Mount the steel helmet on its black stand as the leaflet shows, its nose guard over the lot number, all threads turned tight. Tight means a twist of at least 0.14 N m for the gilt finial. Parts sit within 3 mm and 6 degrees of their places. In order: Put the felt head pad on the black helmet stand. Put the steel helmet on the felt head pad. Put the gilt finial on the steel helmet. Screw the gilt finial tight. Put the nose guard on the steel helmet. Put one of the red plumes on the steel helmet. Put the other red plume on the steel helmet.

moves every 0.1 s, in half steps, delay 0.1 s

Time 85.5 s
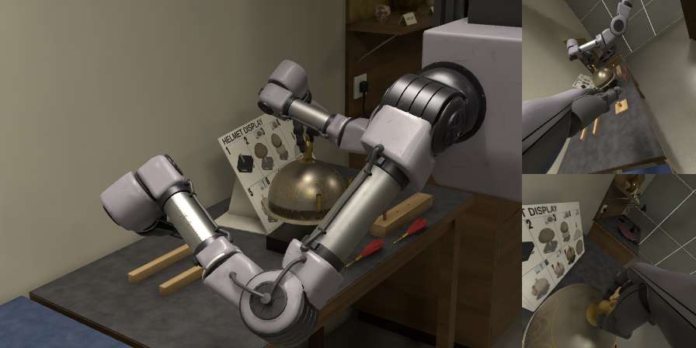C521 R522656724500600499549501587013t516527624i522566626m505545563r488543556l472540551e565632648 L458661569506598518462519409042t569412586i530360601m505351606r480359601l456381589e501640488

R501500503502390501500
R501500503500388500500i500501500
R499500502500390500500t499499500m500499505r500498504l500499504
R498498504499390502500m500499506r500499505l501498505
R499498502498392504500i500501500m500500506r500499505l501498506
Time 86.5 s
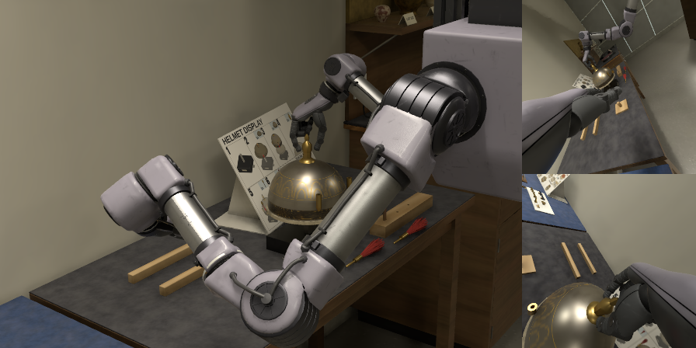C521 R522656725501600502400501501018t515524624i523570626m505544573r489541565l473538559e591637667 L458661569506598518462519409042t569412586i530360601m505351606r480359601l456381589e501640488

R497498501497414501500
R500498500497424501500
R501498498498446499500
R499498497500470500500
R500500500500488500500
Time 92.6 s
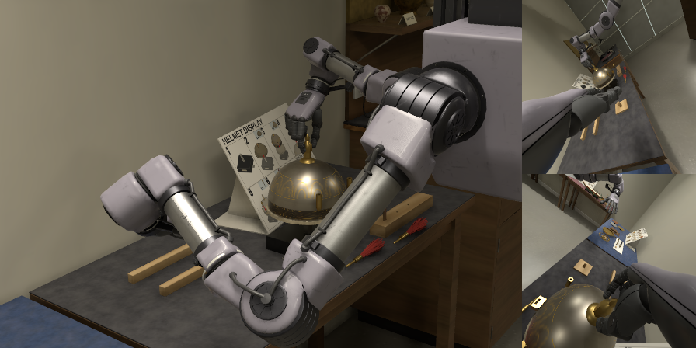C521 R522656725500600500431500428019t515523625i523570625m505544575r489540566l473538560e577610677 L458661569506598518462519409042t569412586i530360601m505351606r480359601l456381589e501640488

R503500499500516500500t500506500i500495500
R504502500500540500500t500505500i500495500
R503502499500568500500t500505500i500495500
R503502499500584500500t500502499i500498499
R501502498499596502500t501510497i499490497m500499498r500500498l500500498
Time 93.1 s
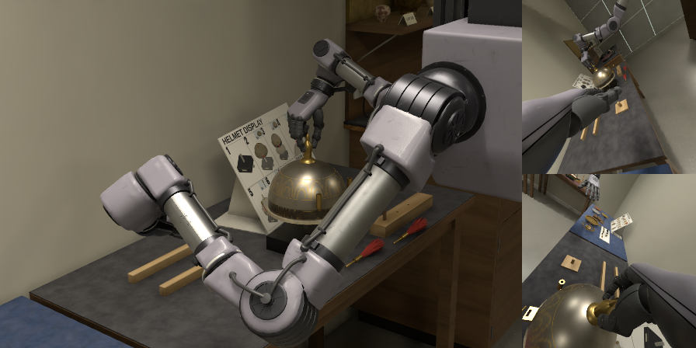C521 R522656725500600501412501452011t515528625i522565626m505544575r489540566l473538560e585624674 L458661569506598518462519409042t569412586i530360601m505351606r480359601l456381589e501640488

R501502498499606502500t503518494i499483494m500500497r500500497
R501502498500612500500t503521493i498480493m500500497r500500497l500500497
R500502500502612501500m500500497r500500497
R500500500502612501500t504521493i498480492m500500497r500500497l500500498
R500500500503610499500m500500497r500500497l500500498
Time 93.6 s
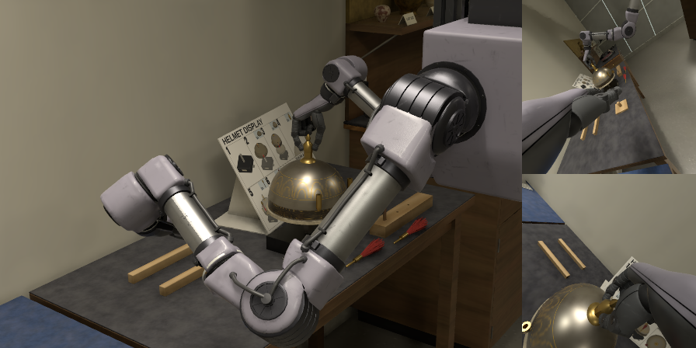C521 R522656725500600499411500546009t513530624i522563625m505544571r489540563l473538557e591643660 L458661569506598517462519409042t569412586i530360601m505351606r480359601l456381589e501640488

R500502500501610498500m500500497r500500497l500500498
R498502499501610498500
R499502497502610496500m500500497r500501497l500501498
R499502497502610496500
R498502499500612496500t506521493m500500497l500501498
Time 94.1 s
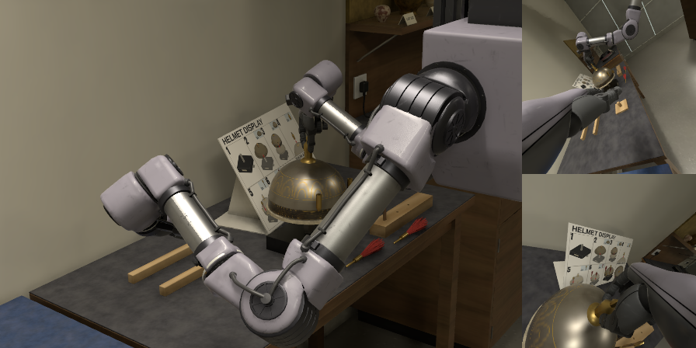C521 R522656725499600499495501600009t513530624i522563625m505544567r488541558l473538554e574642646 L458661569506598517462518409042t569412586i530360601m505351606r480359601l456381589e501640488

R498500499499610497500m500500497r500501499l500501498
R498500499499604497500
R498502499499594497500
R499500497501574498500
R501500498501552498500
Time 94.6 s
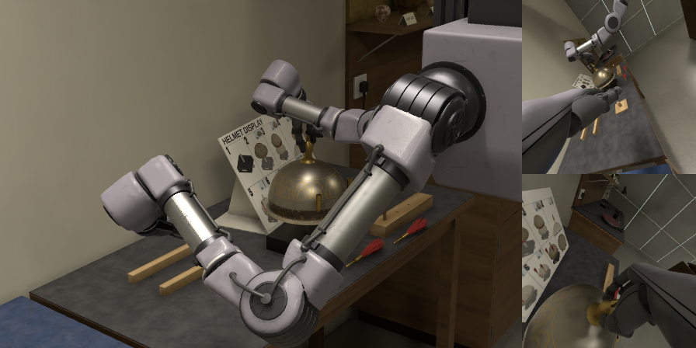C521 R522656724499600500581501559009t513530624i522563625m505544563r488542556l472539551e559620653 L458661569506598518462519409042t569412586i530360601m505351606r480359601l456381589e501640488

R501500498498528499500
R501500498498508499500t507518494i499483493m500501500r500501499l500501499
Rt507512497i499489496m500501499
Rt506509498i499491497
R499500502500498500500t503507498i499492498
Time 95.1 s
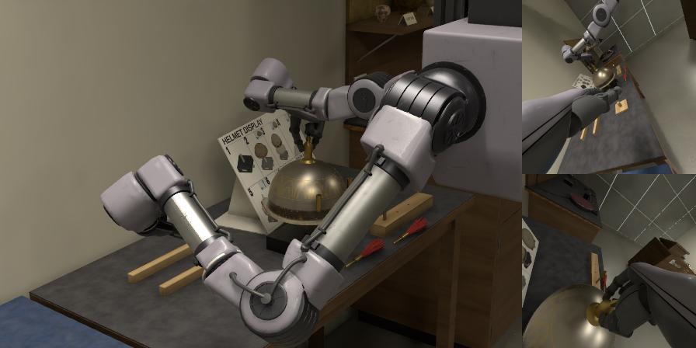C521 R522656724500600500593500537009t515530624i522564625m505545563r488543555l472540550e555607656 L458661569506598518462519409042t569412586i530360601m505351606r480359601l456381589e501640488

R499500502500482500500t500503499i500497499
R500500500500462500500t498500500i500499500m500500501
R501500498500438500500i500500499
R502500501500416500500t498500500i500500499
R503500499500404500500t499500500i500501500
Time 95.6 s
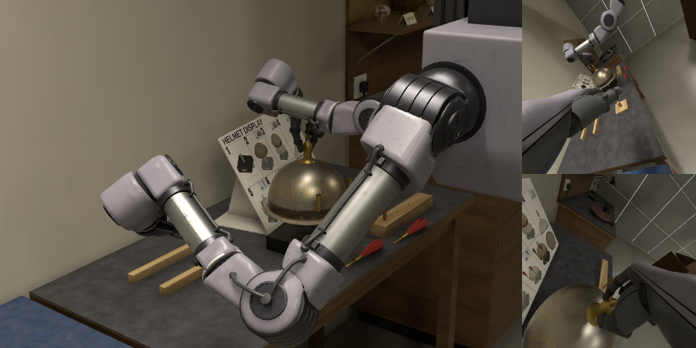C521 R522656724500600499579500562012t515528624i522565625m505545563r488543555l472540550e559621652 L458661569506598518462519409042t569412586i530360601m505351606r480359601l456381589e501640488

R502500501502396501500t499498500i500503501
R503502504502392501500t500496499i500503500
R503500504502392501500
R501498503500390500500
R499500502499390502500t500499500m500499505r500498504l500499504
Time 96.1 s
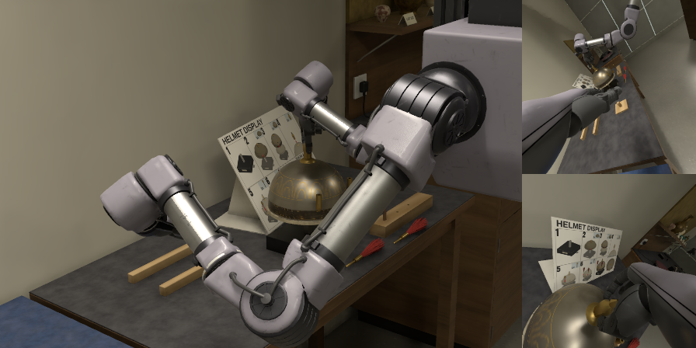C521 R522656725501600500492500600017t514525624i522568625m505545563r488543555l472540550e574642646 L458661569506598518462519409042t569412586i530360601m505351606r480359601l456381589e501640488

R499500502499390502500t500499501i500501501m500498507r500499505l500499505
R499498502499388502500m500498508r500500506l500499505
R496498503499390502500m500500506r500499506l500499504
R496498503496390503500l500499504
R499500502496390503500r500498503l500499503
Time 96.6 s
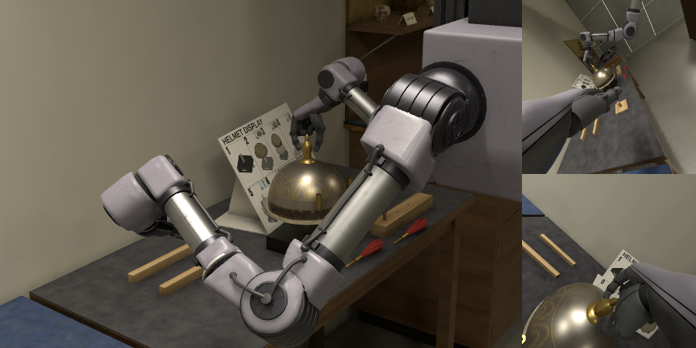C521 R522656725501600502410500544018t514523624i522570626m505543572r488542562l473539556e590643660 L459661569506598518462519409042t569412586i530360601m505351606r480359601l456381589e501640488

R499498502497392501500m500500501
R500498500497400501500
R497498501497414501500
R499500502497422501500
R498498499497442501500
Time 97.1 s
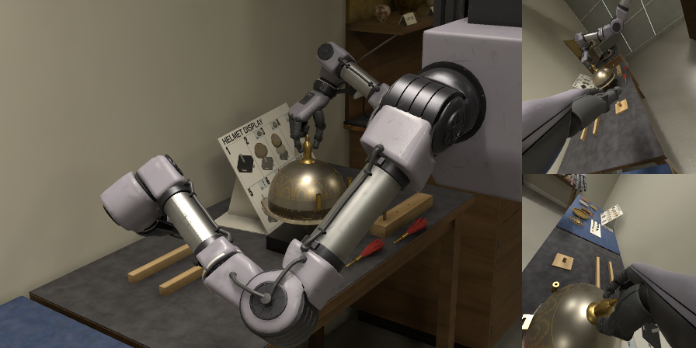C521 R522656725500600501413501451018t514523624i522570626m505544574r489540565l473538559e584623674 L458661569506598518462519409042t569412586i530360601m505351606r480359601l456381589e501640488

R499496497500470500500
R501500498501488498500
Rr500500501
hold
hold
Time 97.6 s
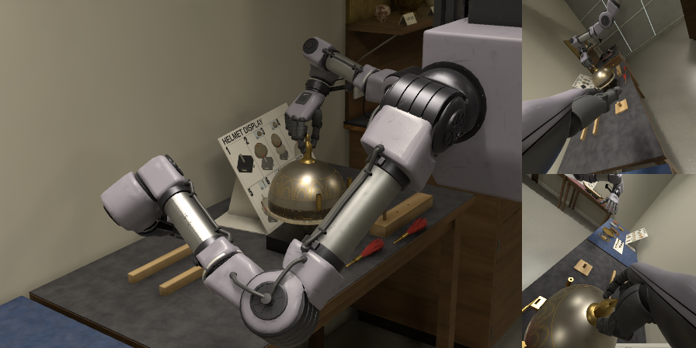C521 R521656725500600500431500428018t514523624i522570626m505544574r489540566l473538559e577610677 L458661569506598518462519409042t569412586i530360601m505351606r480359601l456381589e501640488

R500500500500508500500t501501500i500498500
R500500500500520500500t501505500i500495500
R502502501500546500500i499494500
R502502501500568500500t500505500i499494500
R503502499500582500500t500504500i500498500
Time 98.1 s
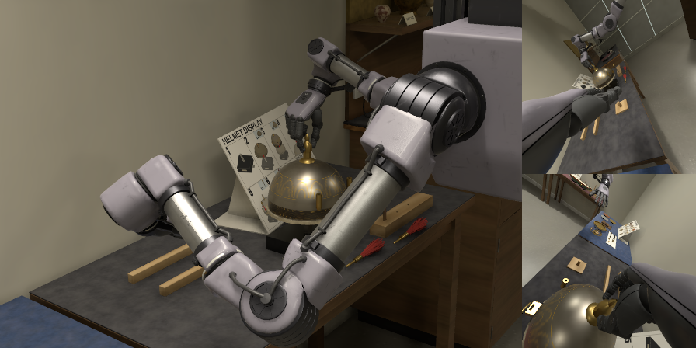C521 R521656725500600500419500442013t515527624i522566626m505544574r489540566l473538559e581619675 L458661569506598518462519409042t569412586i530360601m505351606r480359601l456381589e501640488

R503500499502598501500t501509498i499490497r500500499
R503500499502608501500t502520493i498479491m500500497r500500497l500500498
R501502498501610503500t504530488i498469485
R500500500501612503500m500500497r500500497l500500497
R500500500500610500500t506531488m500500497r500500497
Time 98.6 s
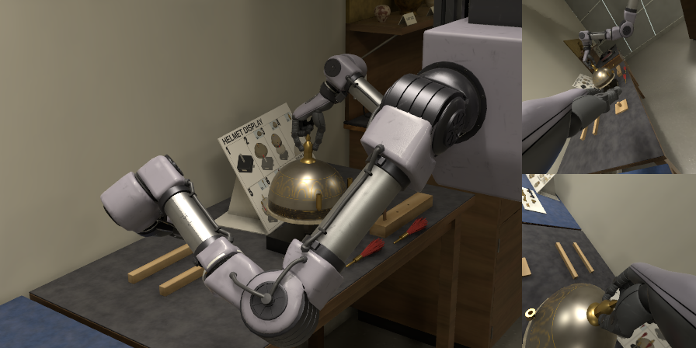C521 R522656725500600500404500529009t513529624i522562625m505544572r489540564l473538558e592641663 L459661569506598517462519409042t569412586i530360601m505351606r480359601l456381589e501640488

R500500500501612498500m500500497r500500497l500500498
R500500500504610497500m500500497r500500497l500500498
R500500500504612497500
R499500497502612496500m500500497r500501497l500501498
R499500497502612496500
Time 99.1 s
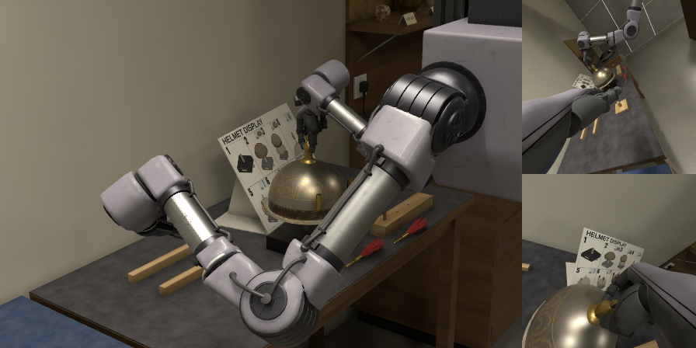C521 R522656725499600499476501597009t512529624i522562625m505544568r489540559l473538554e577644647 L458661569506598517462518409042t569412586i530360601m505351606r480359601l456381589e501640488

R498500499502610496500t508530488m500500497l500501498
R498500499501606498500m500500497r500501499l500501498
R498500499499602497500
R498500499499594497500
R498500499501572498500t509530488r500501499l500501499
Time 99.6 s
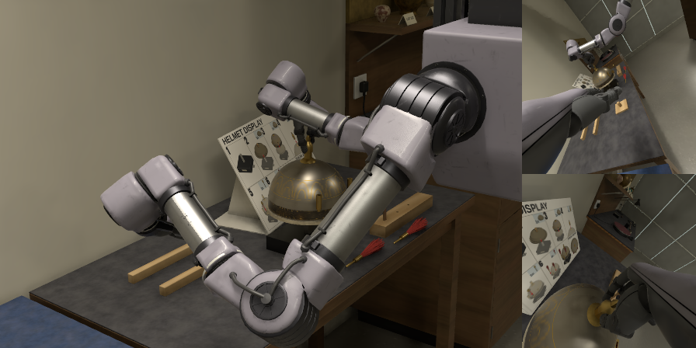C521 R522656724499600500571501571008t512530624i522562625m505545563r488541557l472539552e561625650 L458661569506598518462518409042t569412586i530360601m505351606r480359601l456381589e501640488

R501500498501548498500
R501500498500526500500
R501500498
hold
hold
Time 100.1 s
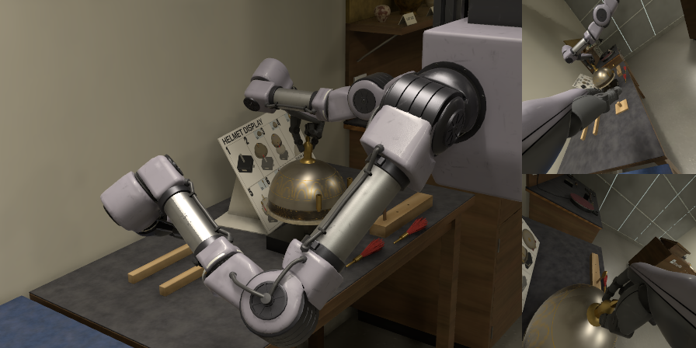C521 R522656724500600500593500537008t513530624i522562625m505545563r488542556l472540551e555608656 L458661569506598518462519409042t569412586i530360601m505351606r480359601l456381589e501640488

R500498500500480500500t507523492i498477491
R499498502500458500500t502508498i499492498
R500500500500434500500t499500500i500500499
R500500500501414498500t498499500i500500499
R503500499501402498500
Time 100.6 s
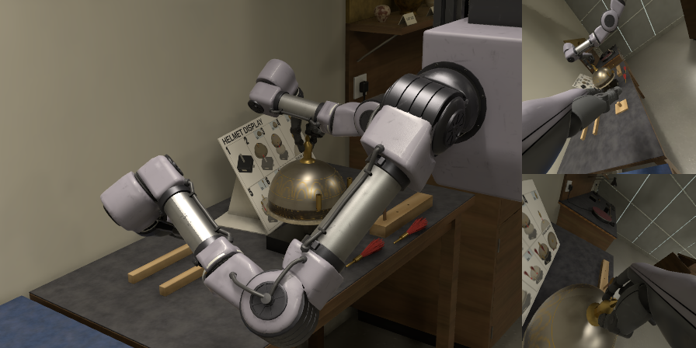C521 R522656724499600500577501563011t514529624i522564626m505545563r488542556l472540551e560622652 L458661569506598518462519409042t569412586i530360601m505351606r480359601l456381589e501640488

R503500499500394500500t499499500i500501500
R504500502500394500500t500497499i500502500
R501500503500390500500t501494499i501506500m500499503r500499503l500499502
R500500504500388500500t501496500i500504500m500499507r500499505l501498505
R500500504499390502500t501498501m500499507r500499505l501497506
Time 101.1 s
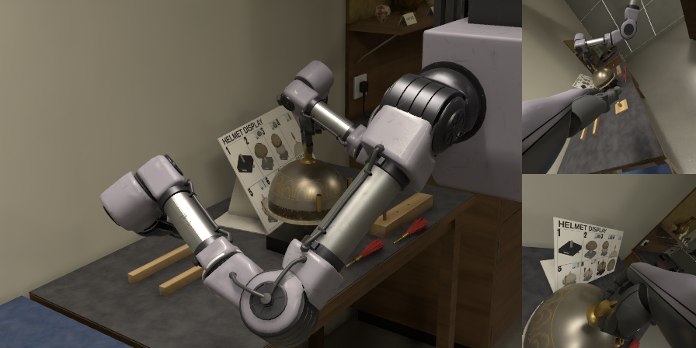C521 R522656724501600500490500600016t513525624i522567625m505544564r488542557l472540551e574642646 L458661569506598518462519409042t569412586i530360601m505351606r480359601l456381589e501640488

R499500502499390502500t501500501m500500506r500499506l500498505
R499498502499390502500m500500504r500499505l500500504
R499498502498390504500m500500503
R499498502496388503500r500500502
R497500501497390501500
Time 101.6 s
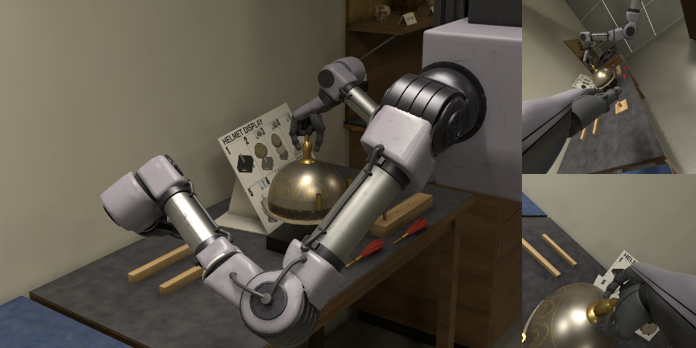C521 R522656725501600501409500542019t514523625i522569625m505543573r489540565l473538559e590643660 L458661569506598518462519409042t569412586i530360601m505351606r480359601l456381589e501640488

R497498501497392501500
R499498502495402502500
R499498502497416501500m500500501
R500498500498426499500
R499498497498446499500
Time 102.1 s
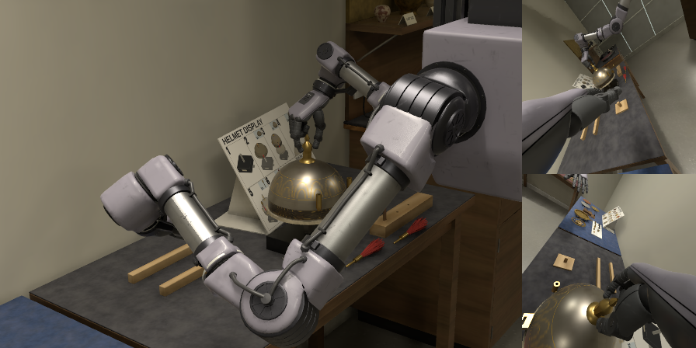C521 R522656725500600501414500449018t514523625i522569625m505543574r489540566l473538559e584623674 L458661569506598518462519409042t569412586i530360601m505351606r480359601l456381589e501640488

R498498499500470500500
R500500500500490500500
hold
hold
R500500500500508500500t501502500
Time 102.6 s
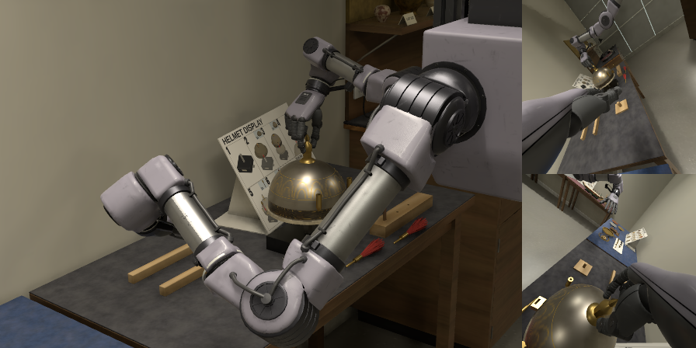C521 R521656725500600500431500428018t514523625i522569625m505543574r489540566l473538559e577610677 L458661569506598518462519409042t569412586i530360601m505351606r480359601l456381589e501640488

R503500499500520500500t501506500i500497501
R505502498500546500500
R503502499500572500500t500505500i500495500
R501502498500588500500t500505500i500493500
R501502498500598500500t500500499i500497499
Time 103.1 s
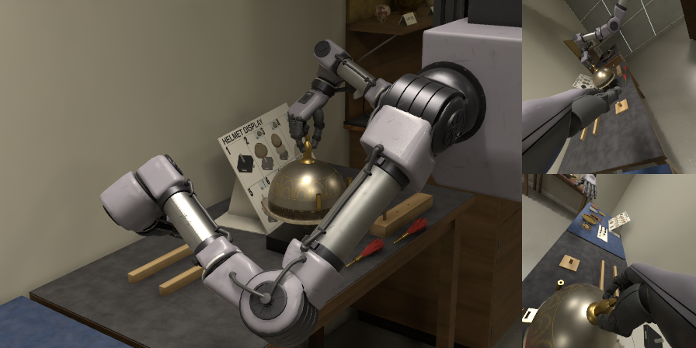C521 R522656725500600500411501455011t515528625i522566626m505543574r489540566l473538559e585625674 L458661569506598518462519409042t569412586i530360601m505351606r480359601l456381589e501640488

R501502498499596502500t501511497i499488496m500500499r500500499l500500499
R501500498501576503500t503523492i498478491m500500497r500500497l500500497
R500500500502558501500t505532487i498471486m500500497
R499500502502550501500i498472487m500500497r500500497l500500498
R499500502500550500500i498472487m500500497r500500497l500500498
